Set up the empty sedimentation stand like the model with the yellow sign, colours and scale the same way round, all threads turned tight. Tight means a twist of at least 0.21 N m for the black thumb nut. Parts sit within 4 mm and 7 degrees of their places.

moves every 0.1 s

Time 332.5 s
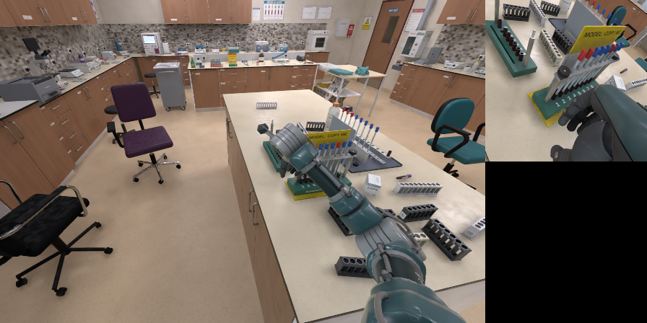C536 R539610387488598514572499569027t515526624i521567626m504568625r487568622l472571609e579600309 E471535

B482466511
B481464512
B480462513
B478460514
B477458514
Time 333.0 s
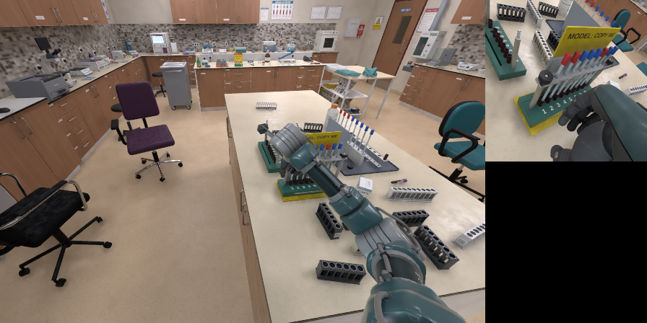C536 R539610387488598514572499569027t515526624i521567626m504568625r487568622l472571609e579600309 E471535

B476456514
B475455515
B474453516
B474452516
B474450516
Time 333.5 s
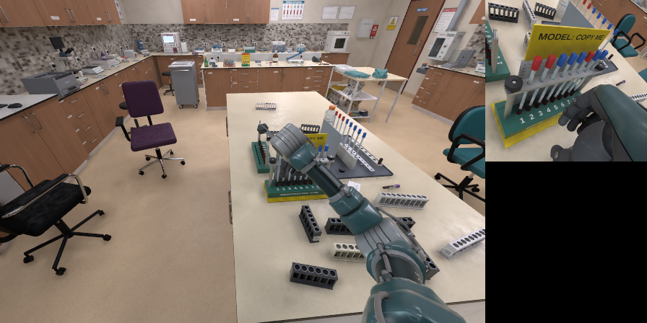C536 R538610387488598514572499569027t515526624i521567626m504568625r487568622l472571609e579600309 E471535

B473450517
B472449517
B472448517
B472448517
B473448518
